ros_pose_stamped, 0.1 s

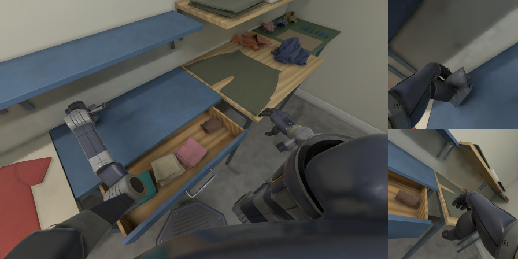R 372 -454 893, 47 -1 -89, 89 0 47, 72, tips 15 3 124, 21 90 125, 4 91 125, -12 91 121, -28 93 108. L 690 329 888, 38 18 -91, -82 -39 -42, 8, tips 16 -44 121, 20 -68 126, 4 -65 125, -13 -62 122, -27 -62 109. Base. Head -18 56. Camera 101 -23 1431, 53 -17 -83, -31 -95 0
right_pose: {position: {x: 0.3717, y: -0.4539, z: 0.8926}, orientation: {x: 0.688, y: 0.685, z: 0.167, w: 0.172}}
right_gripper: {position: 0.0722}
right_thumb: {thumb_x: 0.0151, thumb_y: 0.0032, thumb_z: 0.1242}
right_index: {index_x: 0.0211, index_y: 0.0901, index_z: 0.1251}
right_middle: {middle_x: 0.0041, middle_y: 0.0906, middle_z: 0.1252}
right_ring: {ring_x: -0.0124, ring_y: 0.0906, ring_z: 0.1215}
right_little: {little_x: -0.0279, little_y: 0.0925, little_z: 0.1081}
left_pose: {position: {x: 0.6900, y: 0.3291, z: 0.8877}, orientation: {x: -0.825, y: 0.523, z: -0.114, w: 0.180}}
left_gripper: {position: 0.0076}
left_thumb: {thumb_x: 0.0157, thumb_y: -0.0441, thumb_z: 0.1213}
left_index: {index_x: 0.0202, index_y: -0.0680, index_z: 0.1255}
left_middle: {middle_x: 0.0041, middle_y: -0.0653, middle_z: 0.1255}
left_ring: {ring_x: -0.0127, ring_y: -0.0616, ring_z: 0.1219}
left_little: {little_x: -0.0275, little_y: -0.0623, little_z: 0.1090}
base: {forward: 0.0000, left: 0.0000, turn_left: 0.000}
head: {pan: -0.315, tilt: 0.976}

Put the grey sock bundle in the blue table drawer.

right_pose: {position: {x: 0.3716, y: -0.4539, z: 0.8926}, orientation: {x: 0.689, y: 0.684, z: 0.167, w: 0.171}}
right_gripper: {position: 0.0724}
right_thumb: {thumb_x: 0.0151, thumb_y: 0.0026, thumb_z: 0.1243}
right_index: {index_x: 0.0211, index_y: 0.0903, index_z: 0.1249}
right_middle: {middle_x: 0.0041, middle_y: 0.0905, middle_z: 0.1252}
right_ring: {ring_x: -0.0126, ring_y: 0.0910, ring_z: 0.1211}
right_little: {little_x: -0.0287, little_y: 0.0925, little_z: 0.1086}
left_pose: {position: {x: 0.6851, y: 0.3232, z: 0.8940}, orientation: {x: -0.821, y: 0.530, z: -0.115, w: 0.179}}
left_gripper: {position: 0.0000}
left_thumb: {thumb_x: 0.0200, thumb_y: -0.0717, thumb_z: 0.1050}
left_index: {index_x: 0.0197, index_y: -0.0467, index_z: 0.1183}
left_middle: {middle_x: 0.0049, middle_y: -0.0543, middle_z: 0.1206}
left_ring: {ring_x: -0.0126, ring_y: -0.0615, ring_z: 0.1216}
head: {pan: -0.312, tilt: 0.975}
